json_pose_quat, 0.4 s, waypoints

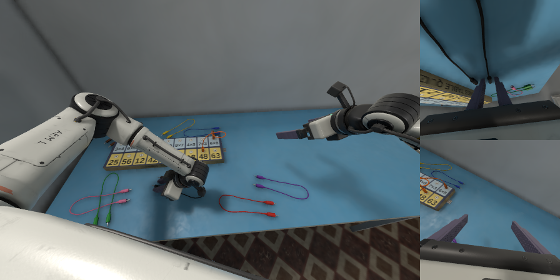R 594 -201 227, 61 24 -76, 54 -82 18, 128. L 337 290 19, -1 71 -71, -100 -1 1, 27. Base. Head 14 48. Camera 146 19 589, 65 16 -74, 24 -97 0
{"right": {"position": [0.594, -0.201, 0.227], "rotation": [0.016, -0.889, -0.298, -0.347], "gripper": 0.128}, "left": {"position": [0.337, 0.290, 0.019], "rotation": [0.267, -0.657, 0.649, 0.275], "gripper": 0.027}, "base": [0.000, 0.000, 0.000], "head": [0.246, 0.839]}

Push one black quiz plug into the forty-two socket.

{"left": {"rotation": [0.266, -0.660, 0.646, 0.277], "gripper": 0.000}}
